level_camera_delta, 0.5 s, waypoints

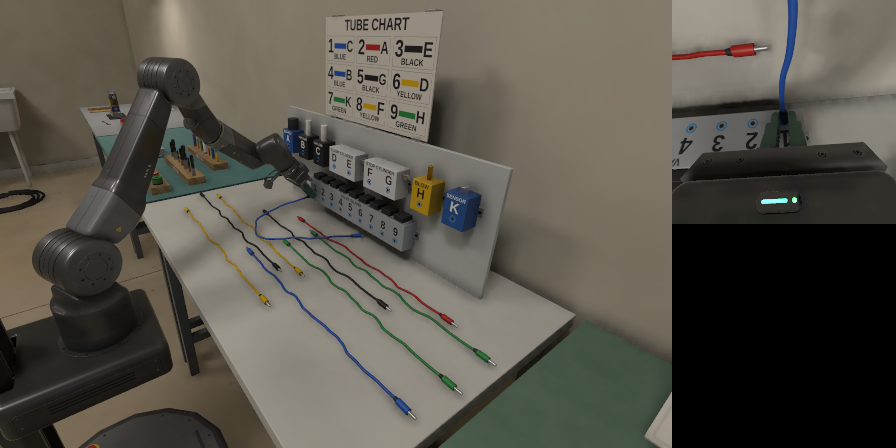R -82 487 1202, 48 80 35, -58 0 81, 11. Base. Camera 1422, 1 45 89, 100 -1 0

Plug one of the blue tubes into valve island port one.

R498498498500500501511 B500500500
